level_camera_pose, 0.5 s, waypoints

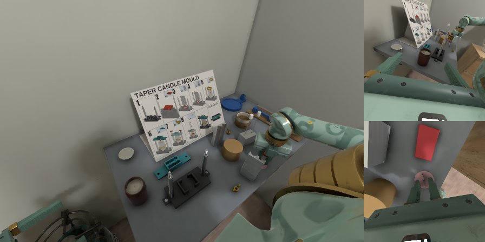R 333 510 354, 0 100 0, 91 -1 -43, 21. L -259 387 100, 58 22 78, 80 -1 -60, 110. Base. Head -39 40. Camera 536, 0 65 76, 100 0 0
R583628338500600500591499457021 L435597275558522578580499440110 B500500500 E500500

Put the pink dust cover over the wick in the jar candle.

R583629339500600499591500457015
